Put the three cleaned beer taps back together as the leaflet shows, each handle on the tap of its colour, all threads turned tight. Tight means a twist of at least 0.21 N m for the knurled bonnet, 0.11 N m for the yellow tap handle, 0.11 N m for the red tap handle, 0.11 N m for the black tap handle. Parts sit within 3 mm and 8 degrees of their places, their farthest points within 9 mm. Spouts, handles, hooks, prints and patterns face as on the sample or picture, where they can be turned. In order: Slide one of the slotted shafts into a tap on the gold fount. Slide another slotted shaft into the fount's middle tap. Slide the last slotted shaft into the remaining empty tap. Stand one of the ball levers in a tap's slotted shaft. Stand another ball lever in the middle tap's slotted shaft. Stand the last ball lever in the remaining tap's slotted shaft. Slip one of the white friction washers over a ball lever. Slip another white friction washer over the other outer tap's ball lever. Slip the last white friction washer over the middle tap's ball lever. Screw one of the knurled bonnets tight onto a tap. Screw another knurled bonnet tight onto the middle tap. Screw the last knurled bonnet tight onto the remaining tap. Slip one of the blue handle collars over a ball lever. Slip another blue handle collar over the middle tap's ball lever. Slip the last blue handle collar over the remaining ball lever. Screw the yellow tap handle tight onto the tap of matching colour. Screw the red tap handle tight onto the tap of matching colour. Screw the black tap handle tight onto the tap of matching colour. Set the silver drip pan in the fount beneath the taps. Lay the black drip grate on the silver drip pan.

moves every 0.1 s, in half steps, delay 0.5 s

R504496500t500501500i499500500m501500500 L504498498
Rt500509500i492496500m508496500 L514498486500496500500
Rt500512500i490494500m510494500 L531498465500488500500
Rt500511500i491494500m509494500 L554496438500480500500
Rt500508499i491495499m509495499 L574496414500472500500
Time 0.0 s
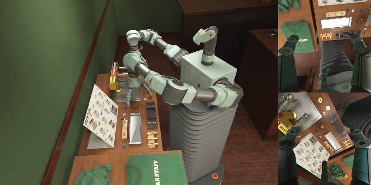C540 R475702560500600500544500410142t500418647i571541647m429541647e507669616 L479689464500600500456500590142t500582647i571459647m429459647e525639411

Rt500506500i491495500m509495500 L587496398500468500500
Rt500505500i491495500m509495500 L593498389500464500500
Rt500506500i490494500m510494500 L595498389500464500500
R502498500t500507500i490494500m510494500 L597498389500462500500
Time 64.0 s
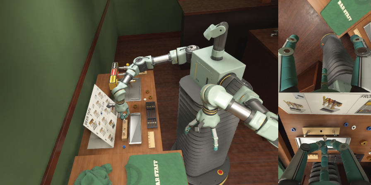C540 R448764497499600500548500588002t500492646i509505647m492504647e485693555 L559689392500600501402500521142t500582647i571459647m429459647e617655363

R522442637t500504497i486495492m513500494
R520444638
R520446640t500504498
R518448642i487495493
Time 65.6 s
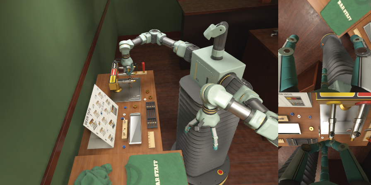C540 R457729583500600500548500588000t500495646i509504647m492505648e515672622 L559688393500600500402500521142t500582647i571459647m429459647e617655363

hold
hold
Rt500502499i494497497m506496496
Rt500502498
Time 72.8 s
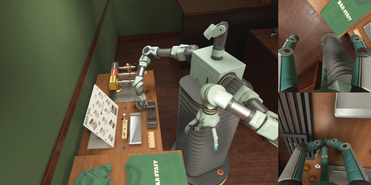C540 R481797550508600496412509546010t500487647i511506647m488507647e503698604 L559688393500600500402500521142t500582647i571459647m429459647e617655363

Rt500508498i494497496m505496496
hold
hold
Rt500506497
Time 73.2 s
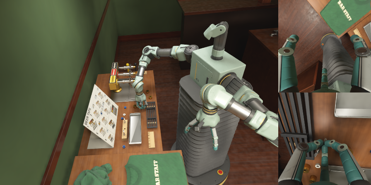C540 R481797550508600496412509546004t500486647i507504647m493505648e503698604 L559688393500600500402500521142t500582647i571459647m429459647e617655363

Ri495496497
hold
hold
R498500498502502504500
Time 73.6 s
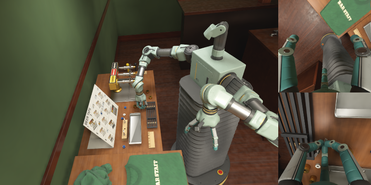C540 R481797550508600496412509546002t500489647i506504646m493505646e503698604 L559688393500600500402500521142t500582647i571459647m429459647e617655363

R494500494504504506500
R490500490504508508500
R488500486504510510500
R486500482504512508500
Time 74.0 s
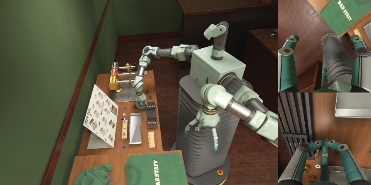C540 R481797550508600496412509546002t500489647i506504646m493505646e503698604 L559688393500600500402500521142t500582647i571459647m429459647e617655363

R483500480504514508500
R481500480502514504500
R482500482502514504500
R482500482500514502500
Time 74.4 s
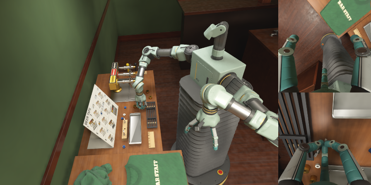C540 R480797549505600497413506549002t500489647i506504646m493505646e502699604 L559688393500600500402500521142t500582647i571459647m429459647e617655363

R484500484500514502500
R486500486500512500500
R488500488500510500500
hold
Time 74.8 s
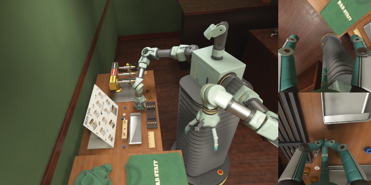C540 R477797546502600499417502555002t500489647i506505646m493505646e501699601 L559688393500600500402500521142t500582647i571459647m429459647e617655363

R496500494
hold
hold
hold
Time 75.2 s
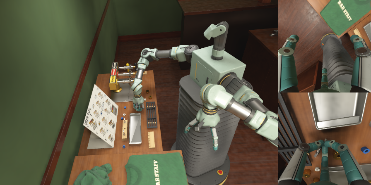C540 R474797544501600499421501561002t500489647i506505646m493505646e499700598 L559688393500600500402500521142t500582647i571459647m429459647e617655363

Rt500505498m505496497
Rt500502498i499498498m502498498
Rt500497499i505502499m496501499
Rt500493500i509504500m492504500
Ri509504501m491504501
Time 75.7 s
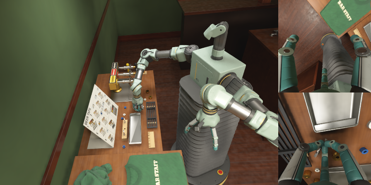C540 R473797543501600499422501563002t500489647i506505646m493505646e499700597 L559688393500600500402500521142t500582647i571459647m429459647e617655363

Rt500495500m492504501
Rt500498500m497501500
Rm499500500
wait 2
R502476502
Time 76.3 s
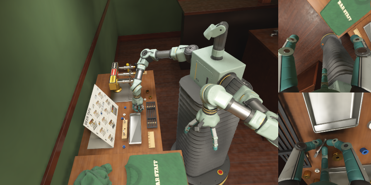C540 R473797543501600499422501563017t500483647i514508646m486508646e499701597 L558688393500600500402500521142t500582647i571459647m429459647e617655363

R502456502
R502446502
R502452500
R502468500
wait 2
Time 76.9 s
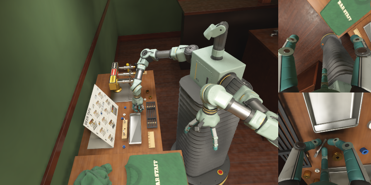C540 R473797543501600499422501563020t500482646i515509647m484509646e499700597 L558688393500600500402500521142t500582647i571459647m429459647e617655363

hold
R502496502
hold
Rt500497501i503502501m498502501
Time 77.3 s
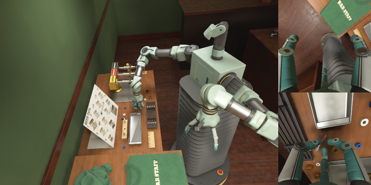C540 R473789543501600499422501563020t500482646i515509647m484509646e499696599 L559688393500600500402500521142t500582647i571459647m429459647e617655363

Rt500482505i516509505m484509505
R502498500t500463506i536521506m464521506
Rt500446500i546527500m452527500
Rt500455495i541524495m459524495
Rt500472494
hold
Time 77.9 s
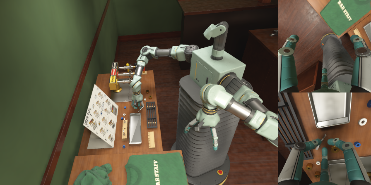C540 R473789543501600499422501563021t500481647i516509647m484509647e499696600 L559688393500600500402500521142t500582647i571459647m429459647e617655363

Rt500496499
hold
hold
R502500502500500502500t500513500i493496500m507496500
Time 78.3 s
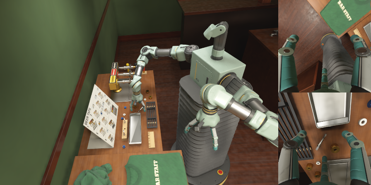C540 R473789543501600499422501563123t500429650i559534651m440535651e499696600 L558688393500600500402500521142t500582647i571459647m429459647e617655363

R502502504t500513500i490494500m510494500
Rt500511500m510494500
R502500504t500507499i492495499m509495499
Rt500505499i491495499m509495499
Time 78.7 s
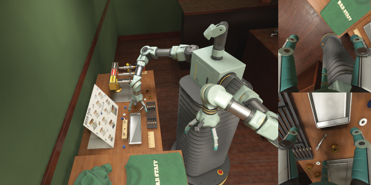C540 R473789543501600499422501563142t500418647i571541647m429541647e499696600 L559688393500600500402500521142t500582647i571459647m429459647e617655363

R502498502t500505500i491495500m509494500
Rt500506500i490494500m510494500
Rt500507500i489494500m511494500
Rt500507500i490494500m510494500
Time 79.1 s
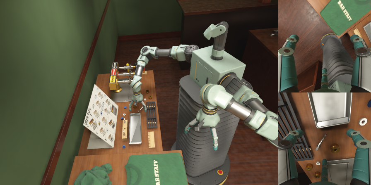C540 R473789543500600499422501563125t500430647i561536647m439536647e499696600 L559688393500600500402500521142t500582647i571459647m429459647e617655363

Rt500508500i490494499m510494498
Rt500508500i490494495m510494494
Rt500508500i490494492m510494491
Rt500508500i488493487m512493488
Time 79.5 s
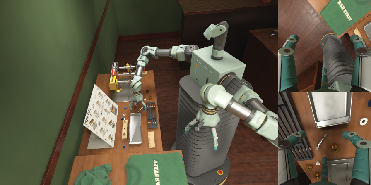C540 R473789543500600499422501563101t500438647i550529647m451528647e499696600 L559688393500600500402500521142t500582647i571459647m429459647e617655363

Rt500512494i490494490m510494491
Rt500512491i491495494m510495495
Rt500511489i491495498m508495498
Rt500512491i495497500m505497500
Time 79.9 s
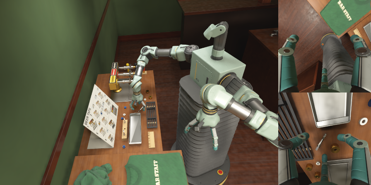C540 R473789543500600499422501563078t500447647i539522645m462522644e499696600 L559688393500600500402500521142t500582647i571459647m429459647e617655363

Rt500510495i496497500m504497500
Rt500508497i496498500m503498500
Rt500505499
Rt500504500i498499500
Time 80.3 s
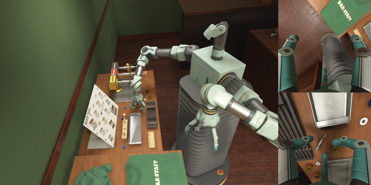C540 R473789543500600499422501563049t500460642i526515633m475514633e499696600 L559688393500600500402500521142t500582647i571459647m429459647e617655363

Rt500505500
Rt500504499i498499499m502499499
Rt500501500i500499500m501500500
Rt500501499i498499499m502499499
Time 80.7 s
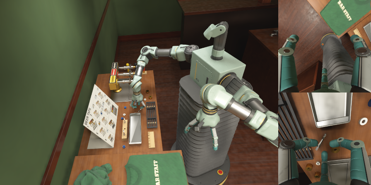C540 R473789543500600499422501563031t500473633i519511633m481510633e499696600 L559688393500600500402500521142t500582647i571459647m429459647e617655363

Rt500501500i501500500m499501500
R502504502
R504526502502500502500m499501501
R504546502
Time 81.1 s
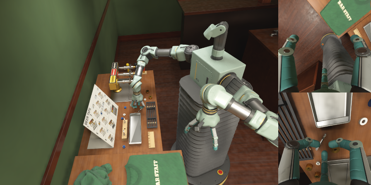C540 R473789543500600499422501563024t500479632i517510632m483509632e499696600 L559688393500600500402500521142t500582647i571459647m429459647e617655363

R504556502
R502554500
R502542500
R502532500
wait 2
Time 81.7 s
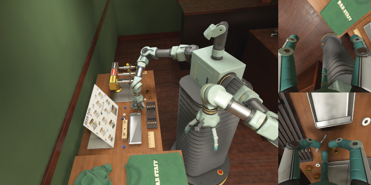C540 R473793543500600500422500563024t500480632i517510632m483510633e499698599 L559688393500600500402500521142t500582647i571459647m429459647e617655363

hold
Rt500505500i496498500m504497500
hold
hold
